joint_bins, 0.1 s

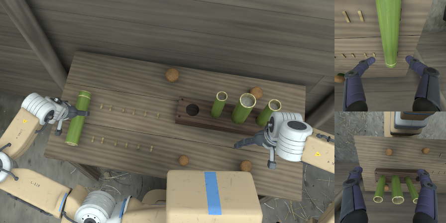R joints 147 20 -108 115 -68 47 96, 307 -156 1045, 0 0 -100, 0 100 0, 126, tips 0 -74 146, 0 74 147. L joints 128 82 -127 107 -68 -4 24, 391 509 858, 34 0 -94, 0 100 0, 72, tips 0 44 146, 0 -44 146. Torso joints 419. Base. Camera -6 85 2091, 35 6 -94, 17 -99 0

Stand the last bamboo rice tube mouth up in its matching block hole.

128 128 128 128 128 128 128 255 128 128 128 128 128 128 125 128 127 128 132 127 127 140 128 126 128 128 130 128 128 128 128 128
